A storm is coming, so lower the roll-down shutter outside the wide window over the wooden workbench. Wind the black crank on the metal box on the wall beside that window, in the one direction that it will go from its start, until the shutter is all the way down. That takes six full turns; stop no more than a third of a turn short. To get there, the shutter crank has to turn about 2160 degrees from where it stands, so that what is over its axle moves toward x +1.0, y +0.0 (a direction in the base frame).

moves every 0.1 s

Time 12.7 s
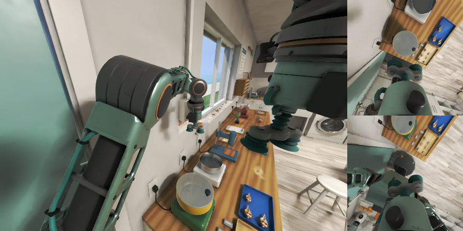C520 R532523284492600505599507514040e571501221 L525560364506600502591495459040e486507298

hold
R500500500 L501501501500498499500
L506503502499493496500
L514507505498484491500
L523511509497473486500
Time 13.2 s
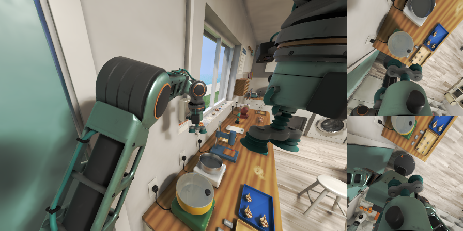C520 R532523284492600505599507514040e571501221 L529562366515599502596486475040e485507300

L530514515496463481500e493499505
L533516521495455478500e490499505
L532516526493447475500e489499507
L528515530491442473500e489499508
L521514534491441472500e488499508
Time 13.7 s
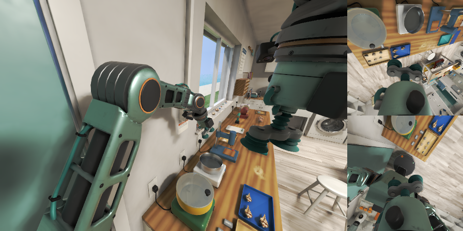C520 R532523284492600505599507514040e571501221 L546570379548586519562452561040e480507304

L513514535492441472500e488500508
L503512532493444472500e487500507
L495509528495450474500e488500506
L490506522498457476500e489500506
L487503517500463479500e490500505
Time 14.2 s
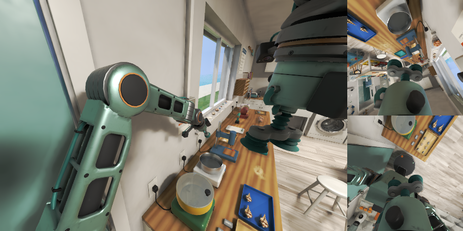C520 R532523284492600505599507514040e571501221 L545576394550565557465454582040e474508309

L487500512502471482500e492500504
L489498507502480487500e495500503
L493498504502488492500e497500501
L497500501501495497500e499501501
hold
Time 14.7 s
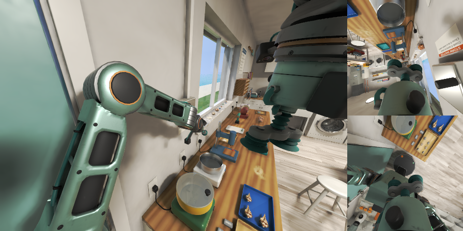C520 R532523284492600505599507514040e571501221 L541575397543556571438461568040e471508310

hold
L497501503505495497500
L493502506511490494500
L492502507513489493500
L492502507512489493500
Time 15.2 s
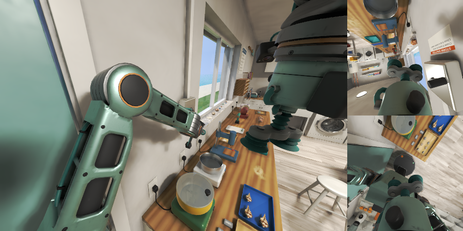C520 R532523284492600505599507514040e571501221 L538576400537541583426458553040e475508310

L491503507512488493500
L492502509513488494500
L493497522513489494500
L493492532512490494500
L493485522508493495500
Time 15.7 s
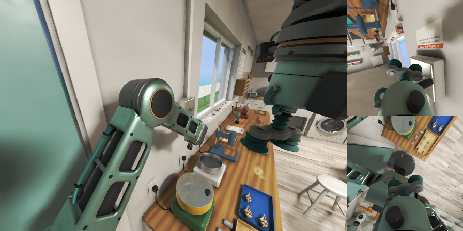C520 R532523284492600505599507514040e571501221 L534575410523518596413459529040e486514313

L493476506504496498500
L493468496
L494462493
L499458497
L504460505500500500500
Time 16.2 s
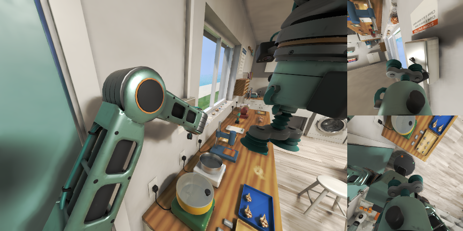C520 R532523284492600506599507514040e571501221 L532557410521516596412460526040e482509307

L510464514
L512470517
L503488503
L493500490
L499488498
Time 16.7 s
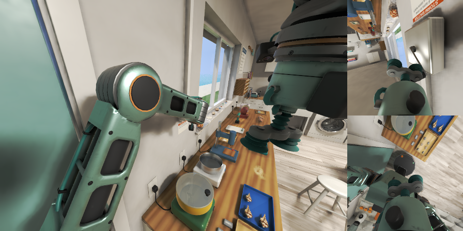C520 R532523284492600505599507514040e571501221 L534548412521516596412460526040e480508305

L512470516
L522464531
L529471537
L533487540
L534500542
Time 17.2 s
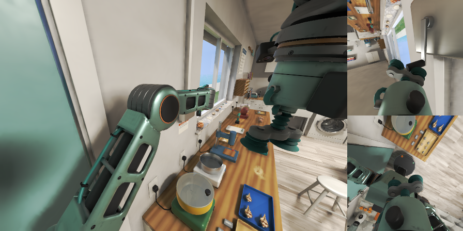C520 R532523284492600506599507514040e571501221 L547534430521516597412460525040e490517315

L533516542
L529530539
L524542531
L518549523501501500500
L510554512
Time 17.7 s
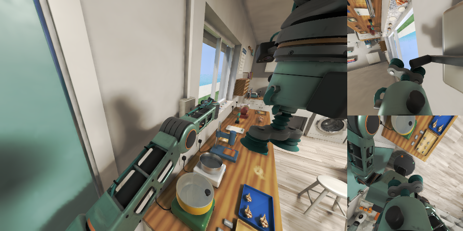C520 R532523284492600505599507514040e571501221 L559552445521516596412459526040e504544330

L501555502
L492553490
L484549480
L477542472
L472535466e483470490
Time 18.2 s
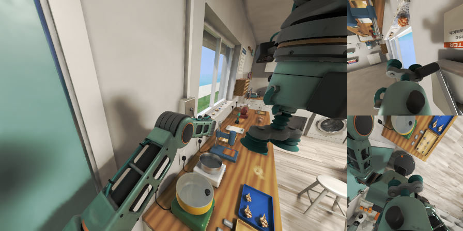C520 R532523284492600505599507514040e571501221 L552576436521515596412459526040e501539328

L469523462
L466513459
L466498458
L468484458
L473469463
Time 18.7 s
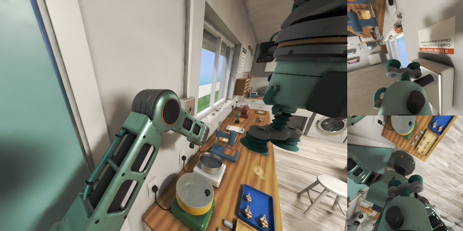C521 R532523284492600505599507514040e571501220 L536577415522516596413459527040e490520317

L479458472
L488449484
L497446496
L508449510
L513456517
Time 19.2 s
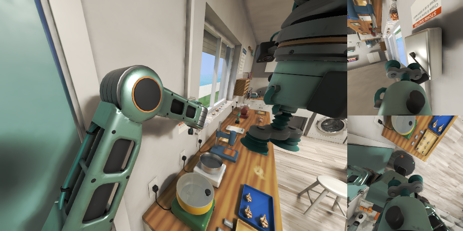C520 R532523284492600505599507514040e571501221 L534551413522516596412460526040e481509307

L505478505500500500500
L495496491
L499488498
L510472513
L510475515
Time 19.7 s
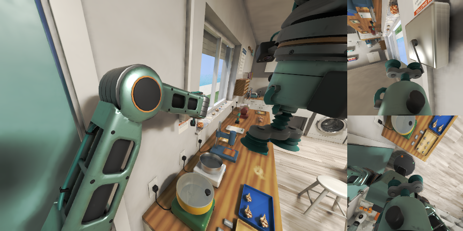C520 R532523284492600505599507514040e571501221 L537541416521516596412460526040e481508306

hold
L501499500
hold
hold
hold
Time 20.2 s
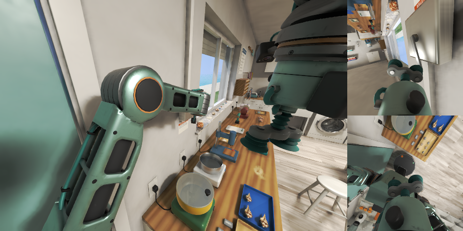C520 R532523284492600505599507514040e571501221 L537540416521516596412460526040e482509307

L512490517
L525481533
L532487541
L534499545
L533516542
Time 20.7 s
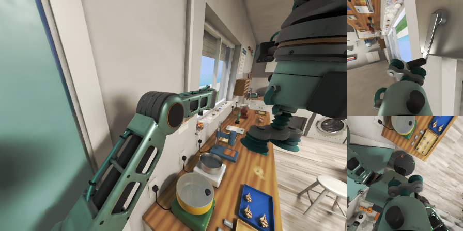C520 R532523284492600506599507514040e571501221 L550535434521516596412460526040e493522319

L530529538
L524540531
L518547522
L510553512
L502556502
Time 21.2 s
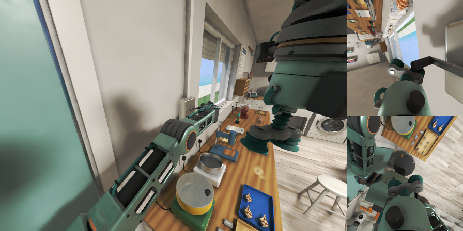C520 R532523284492600505599507514040e571501221 L559558446521516596412460526040e504546331

L492554491
L484548481
L477541472
L473534466e483470490
L469523462
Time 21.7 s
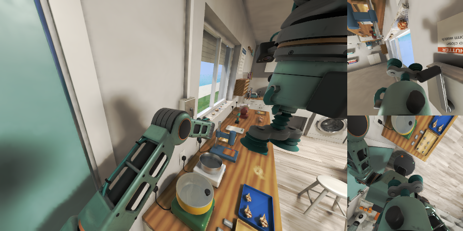C520 R532523284492600505599507514040e571501221 L549579432521516596412460526040e499536328

L466512459
L466497458
L467484457
L472469463
L479457472
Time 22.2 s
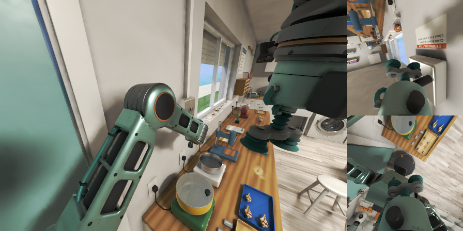C520 R532523284492600505599507514040e571501221 L534572412522516596412460527040e487517315

L488449485
L498447497
L508448510
L513456517
L505478504
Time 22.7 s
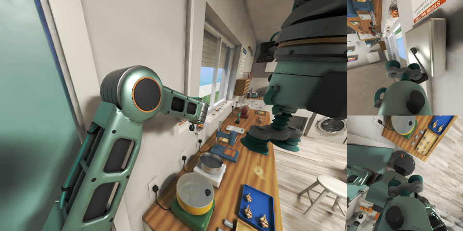C520 R532523284492600505599507514040e571501221 L535548414522516596412460526040e481509307

L495496490
L499488498
L512470517
L522464531
L528470538
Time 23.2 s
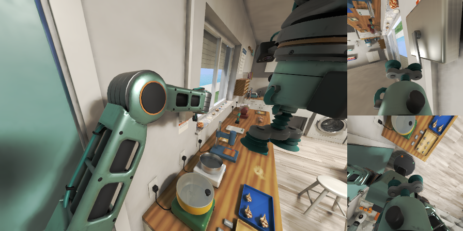C520 R532523284492600505599507514040e571501221 L540537421521516596412460526040e483511309

L532487540
L533500542
L532516541
L530531539
L525543532
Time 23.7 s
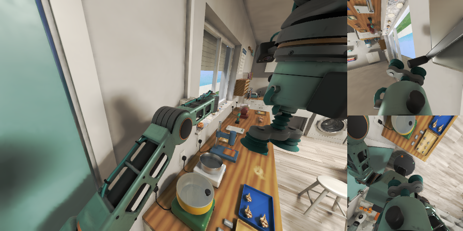C520 R532523284492600506599507514040e571501221 L556542441521516596412460526040e500534326

L518549523
L510554512
L501556502
L491554491
L484550481
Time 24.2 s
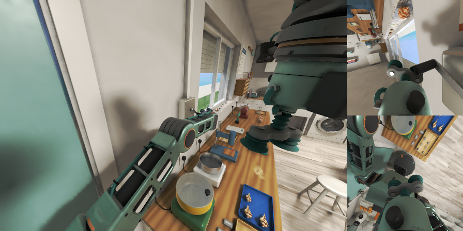C520 R532523284492600505599507514040e571501221 L557569443521515597412460526040e503545331

L477543472e484473493
L473534466
L468524461
L467513459
L466499458
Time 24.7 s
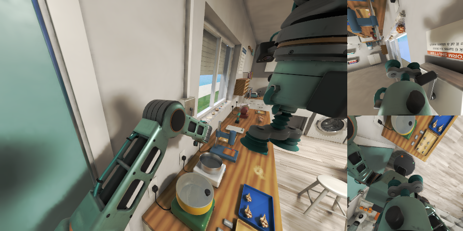C521 R532523284492600505599507514040e571501220 L542581423522516596412460526040e494528323

L467485457
L472470463
L479461472
L488472484
L495489494
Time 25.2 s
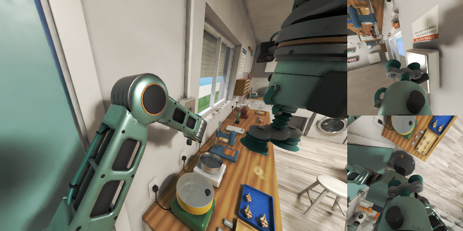C520 R532523284492600505599507514040e571501221 L532568409522516596412460526040e483512312

hold
hold
L502478502
L502455502
L508444508
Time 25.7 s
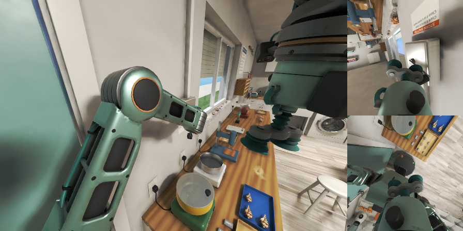C520 R532523284492600505599507514040e571501220 L533556410522516596412460526040e480509308

L513454514
L505477504
L496497493
L500489501
L512470517
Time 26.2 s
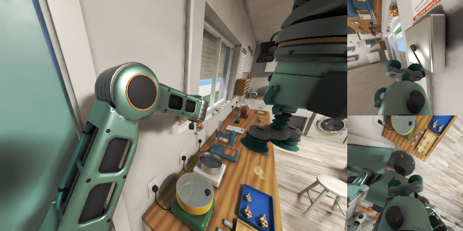C520 R532523284492600505599507514040e571501221 L535545414521516596412460526040e479508306

L522462530
L527469537
L531485539
L533500541
L533516542
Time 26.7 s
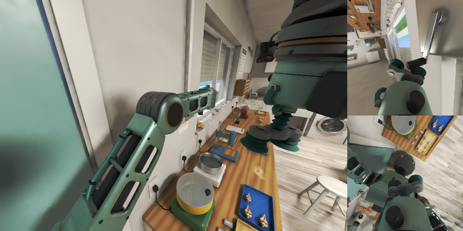C520 R532523284492600506599507514040e571501222 L550535434521516596412460526040e493522319

L530531539
L525543532
L519549523
L510554512
L501556502
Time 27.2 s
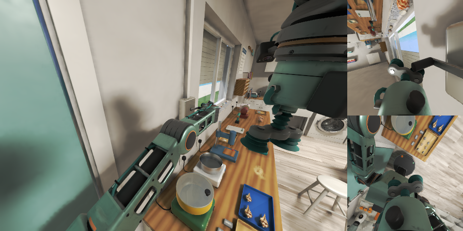C520 R532523284492600505599507514040e571501221 L559558446521516596412460526040e504546331

L491553490
L484549481
L477542472e484473494
L472535466
L469524462
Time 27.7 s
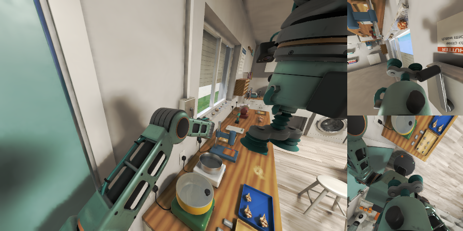C520 R532523284492600505599507514040e571501221 L549579432521516596412460526040e498535328

L467513459
L466498457
R499499498 L467485458
L472470463
L479458472
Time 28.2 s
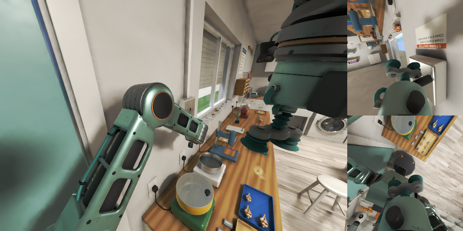C520 R532523284492600505599507514040e571501221 L534572412522516596412460527040e486517316

L488450485
L497446496
L507447510
L513456517
L505478505
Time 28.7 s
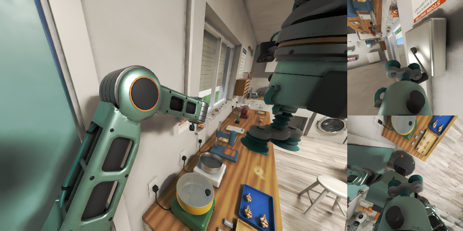C520 R532523284492600505599507514040e571501221 L535548414521516596412460526040e480509308

L494497491
L499488498
L512470516
L523464531
L528470538
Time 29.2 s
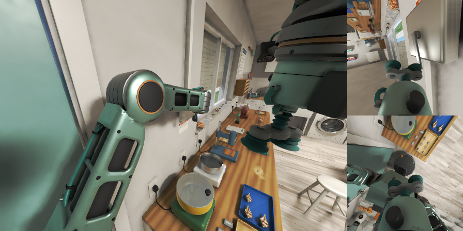C520 R532523284492600506599507514040e571501221 L540537421521516596412460526040e482511310

L532486540
L534500542
L533516541
L530531539
L525543532
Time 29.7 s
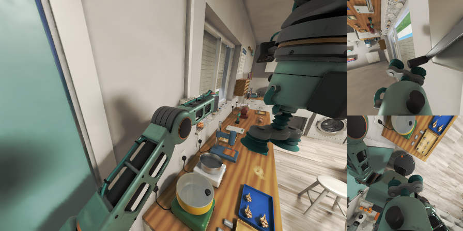C520 R532523284492600506599507514040e571501221 L556542441521516596412460526040e499534326

L519550524
L510554512
L501556502
L491553490
L486548483
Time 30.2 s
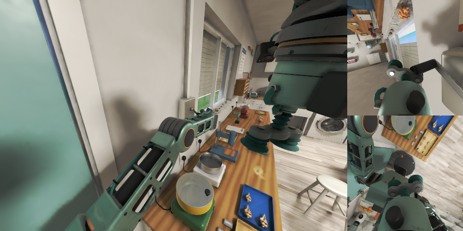C520 R532523284492600505599507514040e571501221 L557568443521515597412460526040e503544331

L489530488
hold
L499505501
hold
L498502497
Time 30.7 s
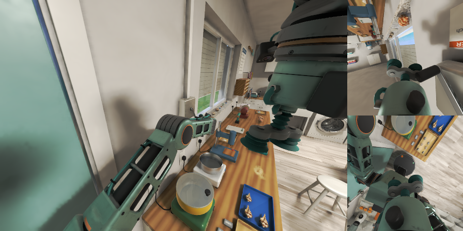C520 R532523284492600505599507514040e571501221 L555574441521516596412460526040e501542330

L488511483e489484497
L476521469
L468519460
L465509457
L466495457
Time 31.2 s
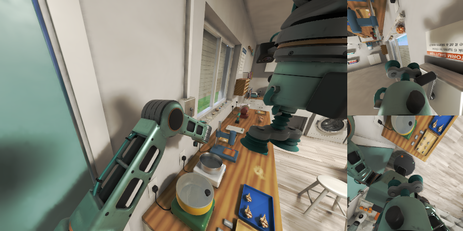C520 R532523284492600505599507514040e571501220 L542581423522516596412460526040e493528324

L469484458
L474470465
L480458474
L489450486
L497445497
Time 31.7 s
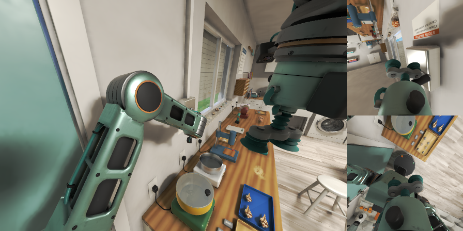C520 R532523284492600505599507514040e571501221 L532562410522516596412460526040e481511311

L507447510
L512456517
L504479505
L494497491
L500488498
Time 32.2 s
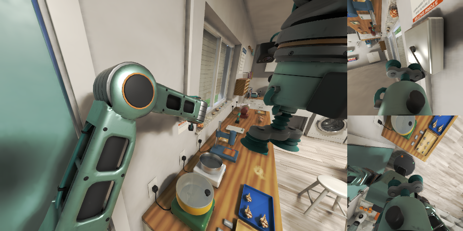C520 R532523284492600505599507514040e571501221 L533548412521516596412460526040e477508307

L513470516
L523463530
L527471536
L531487539
L532499541
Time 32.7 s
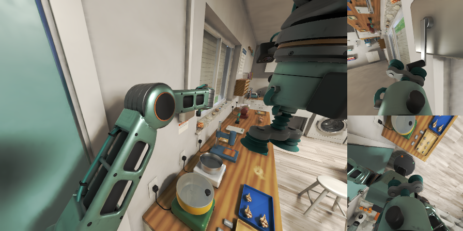C520 R532523284492600506599507514040e571501221 L546534429521516596412460526040e488517316

L532514541
L529528539
L525539532
L520546524
L512551514
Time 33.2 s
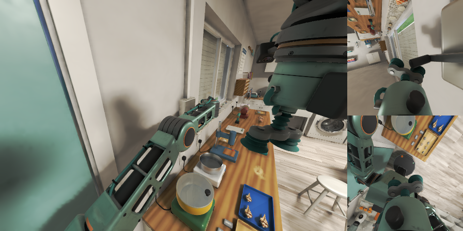C520 R532523284492600505599507514040e571501221 L559551445521516596412460526040e503543330

L504554506
L495553495
L488552485
L480545477e484476496
L475539470
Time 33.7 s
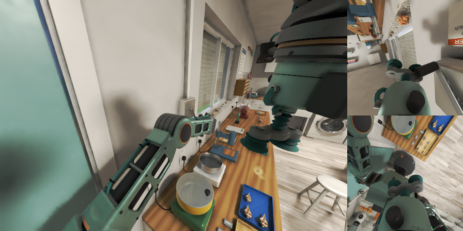C520 R532523284492600505599507514040e571501221 L554575438521515597412460526040e500541331

L471529464
L469519462
L467507459
L467495458
L471484463
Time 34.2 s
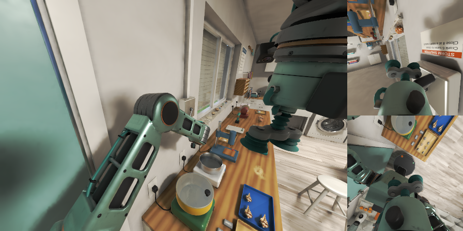C521 R532523284492600505599507514040e570501220 L538579417522516596412460527040e489523321

L478477471
L486478482
L492484490
L496489495
L498492497
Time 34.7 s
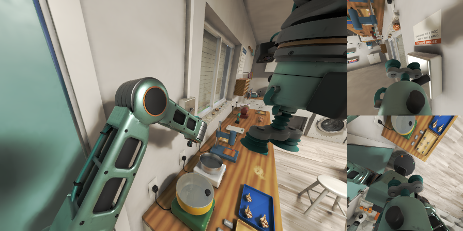C520 R532523284492600505599507514040e571501221 L533571411522516596412460526040e483514314

hold
L499495498
hold
hold
L504503495
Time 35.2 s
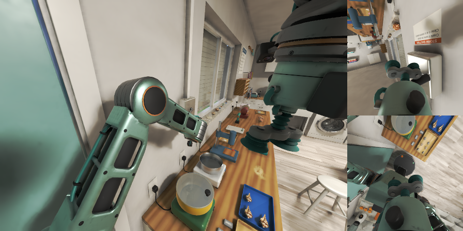C520 R532523284492600505599507514040e571501220 L533571411521516596412460526040e482514314

L510509490499500501500
L519513481492500503500
L524513474485500504500
L523508467482500504500
L518504463482500504500e497490485
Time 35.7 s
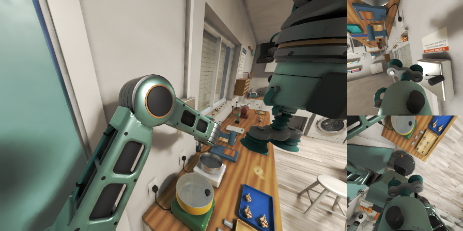C520 R532523284492600505599507514040e570501221 L543576398520537591414462535040e486513310

L513500461482500504500e494489485
L510499461482500504500e493490485
L507499465483500504500
L505499472485500503500
L503499484491500502500
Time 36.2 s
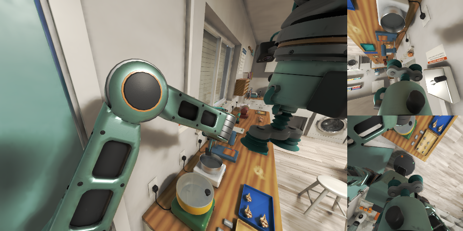C520 R532523284492600505599507514040e571501221 L548575380517562577416468545040e483508303

hold
hold
hold
hold
hold
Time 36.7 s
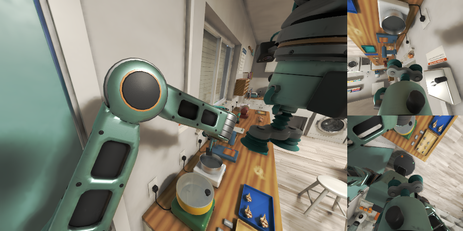C520 R532523284492600505599507514040e571501221 L548575380517563576417468545040e483507302

hold
hold
hold
hold
hold
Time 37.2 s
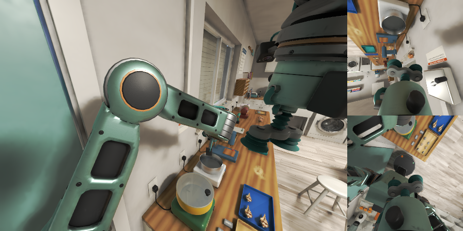C520 R532523284492600505599507514040e571501221 L548575380517563576417468545040e483507302

done
